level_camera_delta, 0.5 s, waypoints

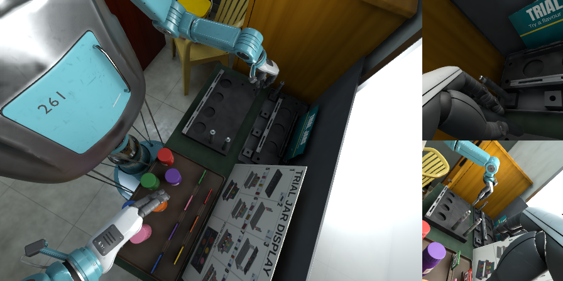R -120 490 -1, 24 94 24, 66 -34 67, 96, tips 15 -12 123, 21 106 124, 4 106 125. L 244 603 472, 0 100 0, -97 0 -26, 9, tips 16 -35 124, 22 -58 125, 4 -60 125. Base. Camera 1578, 7 93 36, 100 -7 0

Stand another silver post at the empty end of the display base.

R500500500 L454509571500500500491t501492498i499506498m500503499
